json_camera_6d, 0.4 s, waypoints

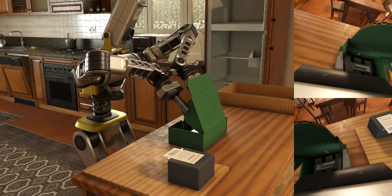R 157 43 1296, 63 73 -27, -61 24 -76, 2. L 283 -7 1470, 65 72 -25, -55 22 -80, 2. Base. Camera 1405, -3 -97 -26
{"right": {"position": [0.157, 0.043, 1.296], "rotation": [0.493, -0.640, -0.590, -0.605, 0.235, -0.761], "gripper": 0.002}, "left": {"position": [0.283, -0.007, 1.470], "rotation": [0.522, -0.658, -0.542, -0.553, 0.223, -0.803], "gripper": 0.002}, "base": [0.000, 0.000, 0.000]}

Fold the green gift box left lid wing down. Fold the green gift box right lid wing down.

{"right": {"position": [0.146, 0.055, 1.307], "rotation": [0.393, -0.742, -0.542, -0.603, 0.237, -0.762], "gripper": 0.000}, "left": {"position": [0.273, 0.005, 1.481], "rotation": [0.424, -0.759, -0.494, -0.555, 0.214, -0.804], "gripper": 0.000}, "base": [0.000, 0.000, 0.000]}
